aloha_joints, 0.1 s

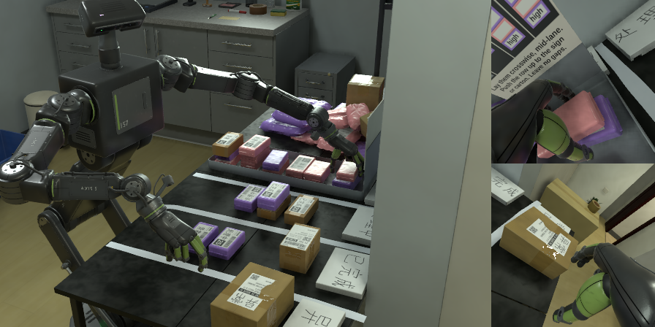R joints 68 65 -73 100 58 -53 36, 559 -326 186, 8 1 -100, 99 9 8, 84, tips 15 -3 125, 23 96 125, 6 96 125, -10 40 66, -21 39 59. L joints 54 59 -66 56 72 -33 11, 588 543 63, 7 2 -100, -97 -21 -7, 87, tips 15 4 124, 24 -98 125, 6 -98 125, -10 -41 66, -21 -39 59. Torso joints 413. Base. Camera 1384 -1252 1073, -51 74 -45, 83 56 -2
[0.950, 1.033, -1.153, 0.969, 1.252, -0.579, 0.193, 0.91, 0.015, 0.004, 0.124, 0.024, -0.098, 0.125, 0.006, -0.098, 0.125, -0.010, -0.041, 0.066, -0.021, -0.039, 0.059, 1.195, 1.129, -1.271, 1.737, 1.007, -0.931, 0.633, 0.87, 0.015, -0.003, 0.125, 0.023, 0.096, 0.125, 0.006, 0.096, 0.125, -0.010, 0.040, 0.066, -0.021, 0.039, 0.059, 0.413, 0.000, 0.000, 0.000]

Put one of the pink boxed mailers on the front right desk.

[0.951, 1.032, -1.153, 0.967, 1.254, -0.580, 0.190, 0.89, 0.015, 0.001, 0.124, 0.024, -0.096, 0.125, 0.006, -0.095, 0.125, -0.010, -0.041, 0.066, -0.021, -0.039, 0.059, 1.195, 1.128, -1.272, 1.736, 1.007, -0.931, 0.632, 0.89, 0.015, -0.006, 0.124, 0.023, 0.099, 0.125, 0.006, 0.099, 0.125, -0.010, 0.040, 0.066, -0.021, 0.039, 0.059, 0.413, 0.000, 0.000, 0.000]
